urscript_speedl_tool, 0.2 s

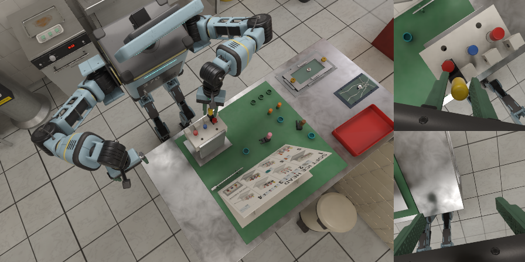R -305 901 209, 0 100 0, -83 0 -56, 110. L 1 927 459, -5 96 -27, -98 0 20, 34. Base. Camera 1180, -6 93 38, 100 6 0

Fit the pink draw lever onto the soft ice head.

speedl(in_tool([0.000, 0.000, 0.000, 0.00, 0.00, 0.00]), a=5) # right
rq_move(0) # right
speedl(in_tool([0.005, 0.001, -0.066, 0.00, 0.00, 0.00]), a=5) # left
rq_move(177) # left
set_base([0.000, 0.000, 0.00])
